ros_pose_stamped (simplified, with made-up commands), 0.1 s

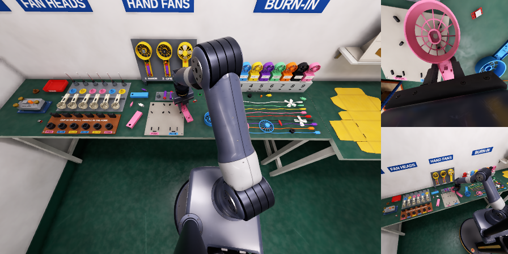R 509 261 85, 0 -1 -100, 51 -86 0, 33. Base. Camera 7 162 743, 49 6 -87, 11 -99 0
pose: {position: {x: 0.5089, y: 0.2608, z: 0.0847}, orientation: {x: 0.965, y: 0.263, z: -0.001, w: 0.003}}
gripper: {position: 0.0334}
base: {forward: 0.0000, left: 0.0000, turn_left: 0.000}

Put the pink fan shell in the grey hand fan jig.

pose: {position: {x: 0.4980, y: 0.3200, z: 0.0847}, orientation: {x: 0.980, y: 0.199, z: -0.001, w: 0.003}}
gripper: {position: 0.0306}
